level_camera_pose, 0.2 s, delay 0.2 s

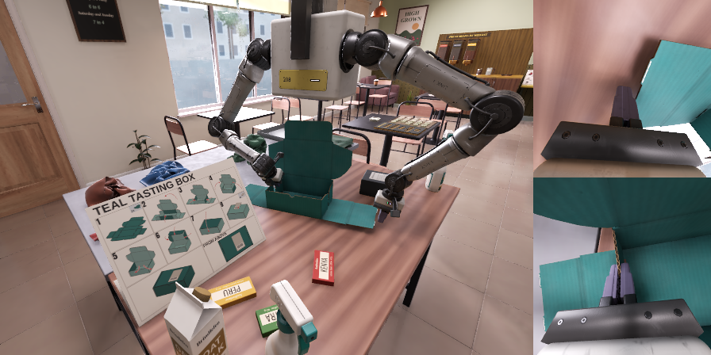R 39 537 1045, 35 77 54, 88 -7 -46, 2. L 438 579 801, -15 99 8, -89 -17 43, 0. Base. Camera 613, -1 44 90, 100 3 0
R510634511535577554588493454002 L610645450485599508411483543000 B500500500

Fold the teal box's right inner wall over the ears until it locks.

R509635511535578552588491454000 L611648450485598508412483544000
